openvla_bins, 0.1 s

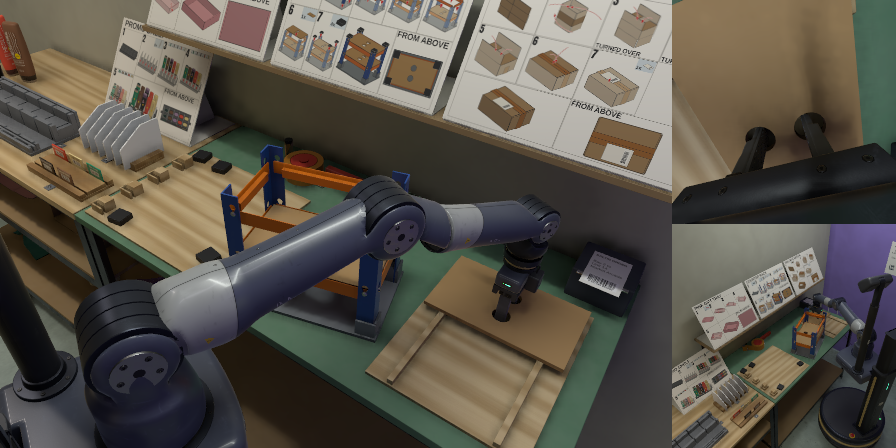R 342 167 1079, -2 79 61, 59 -49 64, 46. Base. Camera 817, 2 -79 -62

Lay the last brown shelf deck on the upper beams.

128 128 128 128 128 128 14 128 128 128
